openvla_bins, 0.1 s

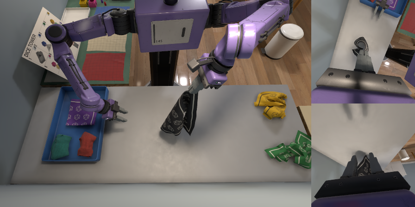R -166 67 871, 58 37 73, 1 -90 45, 37. L 131 -49 564, -32 47 82, -18 -88 44, 2. Base. Camera 1757, -1 -42 -91

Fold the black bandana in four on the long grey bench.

128 127 128 129 130 128 99 119 127 129 127 127 130 0 128 128 128
